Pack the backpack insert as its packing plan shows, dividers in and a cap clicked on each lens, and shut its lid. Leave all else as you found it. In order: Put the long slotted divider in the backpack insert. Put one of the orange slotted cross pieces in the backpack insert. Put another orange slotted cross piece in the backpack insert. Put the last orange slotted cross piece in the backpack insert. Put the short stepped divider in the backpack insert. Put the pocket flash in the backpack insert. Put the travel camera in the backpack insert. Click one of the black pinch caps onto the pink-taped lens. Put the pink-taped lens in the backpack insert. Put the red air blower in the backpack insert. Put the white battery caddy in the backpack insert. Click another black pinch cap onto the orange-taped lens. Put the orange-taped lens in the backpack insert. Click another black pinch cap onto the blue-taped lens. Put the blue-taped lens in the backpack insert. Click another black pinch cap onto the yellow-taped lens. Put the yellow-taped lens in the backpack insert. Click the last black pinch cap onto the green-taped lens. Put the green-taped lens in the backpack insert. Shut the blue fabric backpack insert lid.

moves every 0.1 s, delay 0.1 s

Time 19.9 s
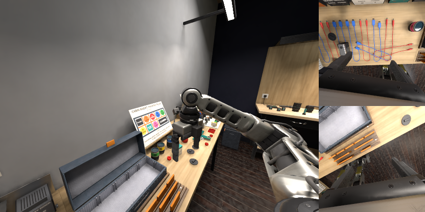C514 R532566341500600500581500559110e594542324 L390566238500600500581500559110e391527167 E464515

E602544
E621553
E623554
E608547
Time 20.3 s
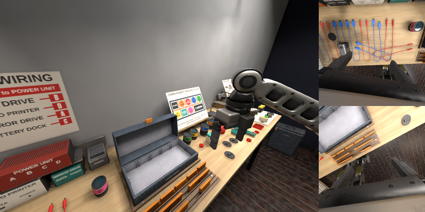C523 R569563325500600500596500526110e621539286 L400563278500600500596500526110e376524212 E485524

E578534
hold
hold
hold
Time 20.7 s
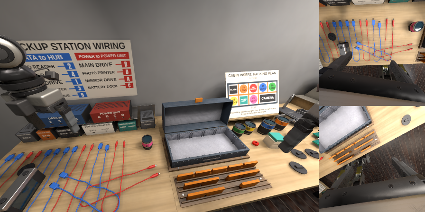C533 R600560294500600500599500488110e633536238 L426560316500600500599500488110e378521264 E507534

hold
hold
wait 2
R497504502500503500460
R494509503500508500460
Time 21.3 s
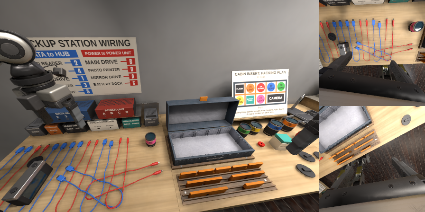C534 R601560292500600500599500485110e633536236 L427560318500600500599500485110e379521266 E509534

R490515505500512500460
R487519507500515500460
R485521508500516500469
R485521508500517500500
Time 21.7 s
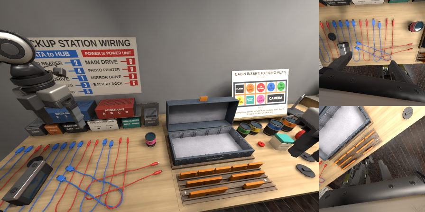C534 R596567295500600500594500466022e632539239 L427560318500600500599500485110e379521266 E509534

R485522508500518500500
R484522508500518500500
R485522508500518500500
R485522509501518500500
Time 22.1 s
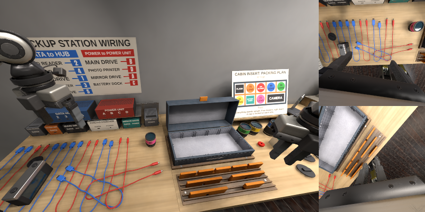C534 R590576298500600499583499445022e631542243 L427560318500600500599500485110e379521266 E509534

R485522508501518500500
R484522508500518500500
R485521508500518500500
R485522509500518500500
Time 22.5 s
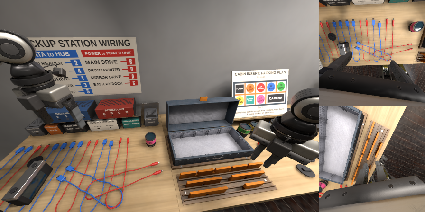C534 R582587302500600500562499422022e628549250 L427560318500600500599500485110e379521267 E509534

R485522509500518500500
R484522508500517500500
R485521508501517500500
R485521508501518500500
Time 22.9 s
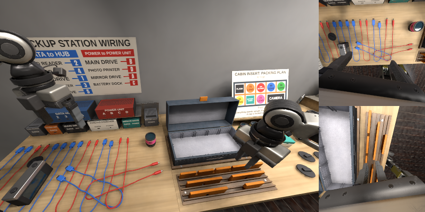C534 R576595305500600499542499409022e625554254 L427560318500600500599500485110e379521266 E509534

R486520508501517500500
R487519507500515500500
R491517504500510501500
R495514503500506500500
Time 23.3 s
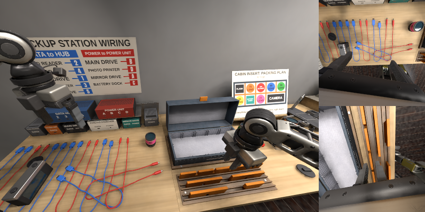C534 R570605309500600499516499401022e620561259 L427560318500600500599500485110e379521266 E509534

R498508501
hold
hold
hold
hold
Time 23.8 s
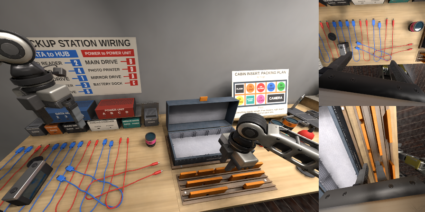C534 R569608309500600499512499401022e620562259 L427560318500600500599500485110e379521267 E509534

R500506500e502499498
R500513500e502500497
R500516500
R499517499
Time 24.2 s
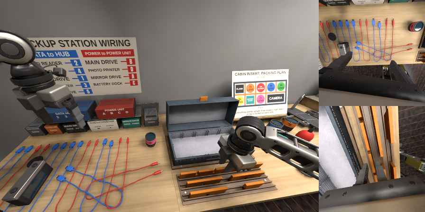C534 R569612309500600500512500401022e620562259 L427560318500600500599500485110e379521266 E509534

R499515499
R500512500
R500507500
hold
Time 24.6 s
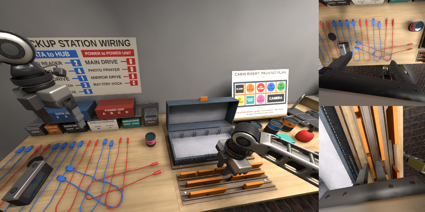C534 R569618309500600499513499401022e619564258 L427560318500600500599500485110e379521266 E509534

hold
R500500500501500500478
hold
hold
